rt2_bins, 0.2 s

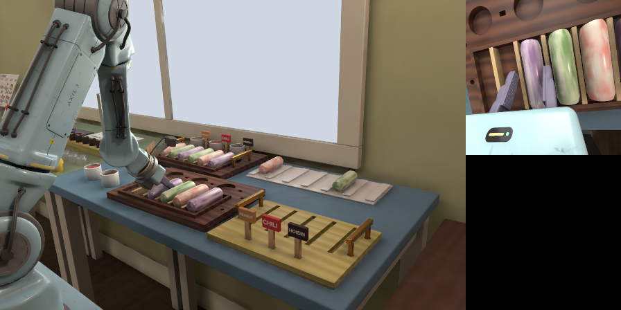R 508 134 52, 70 3 -72, 4 -100 -1, 42. Base. Camera -89 -628 415, 72 63 -29, 65 -76 -5

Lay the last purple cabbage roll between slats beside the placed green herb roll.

0 128 128 130 128 128 128 100 128 128 128
